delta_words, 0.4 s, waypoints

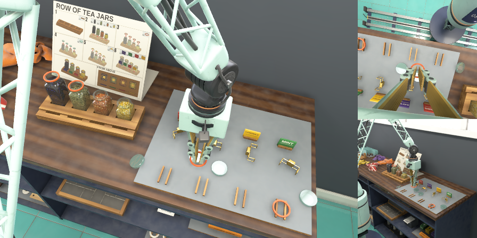R 91 729 434, 2 100 -1, -97 2 24, 13. Base. Camera 1656, 3 78 62, 100 -4 0

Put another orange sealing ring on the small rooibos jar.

R left 84 up 14 away 60 tipaway 1 tipleft 1 open 1 B500500500
